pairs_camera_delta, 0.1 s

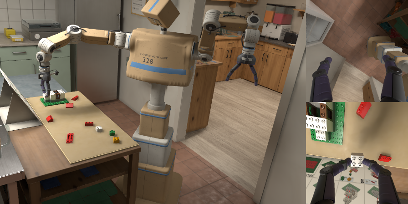R -660 -50 1798, -9 92 38, 66 34 -66, 24, tips 0 -21 145, 0 20 146. L 467 -111 1534, -9 92 38, -97 -17 19, 126, tips 0 75 146, 0 -74 147. Base. Camera 831, 9 -92 -38

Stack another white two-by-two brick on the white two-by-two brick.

R: position x=-1 y=+1 z=+0 rotation rx=-0.1 ry=+0.0 rz=-0.2 grip=-15 thumb thumb_x=+0 thumb_y=+31 thumb_z=-15 index index_x=+0 index_y=-43 index_z=-27 | L: position x=-2 y=+0 z=+0 rotation rx=+0.0 ry=+0.1 rz=-0.1 | base forward=-22 left=-25 turn_left=-4.8
